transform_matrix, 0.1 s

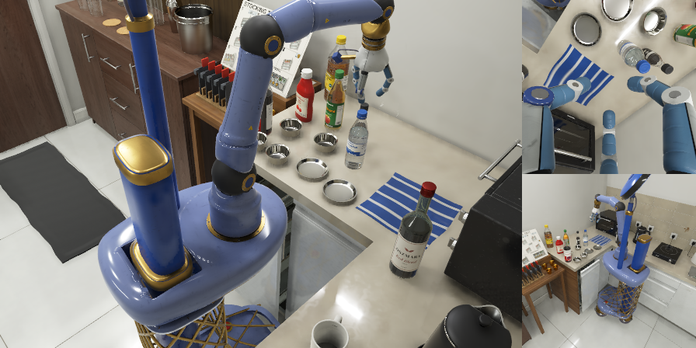R 503 -6 828, 12 6 -99, 92 38 13, 52, tips 0 -34 147, 30 17 147, -29 17 146. Base. Camera -400 -749 1480, 45 62 -65, 81 -58 1
matrix: -0.381 0.917 0.120 0.503 0.925 0.376 0.059 -0.006 0.009 0.133 -0.991 0.828; gripper: 0.052; thumb: 0.000 -0.034 0.147; index: 0.030 0.017 0.147; middle: -0.029 0.017 0.146
base: 0.000 0.000 0.000

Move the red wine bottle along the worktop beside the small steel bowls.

matrix: -0.380 0.923 0.056 0.494 0.925 0.379 0.030 -0.059 0.006 0.063 -0.998 0.830; middle: -0.030 0.017 0.146
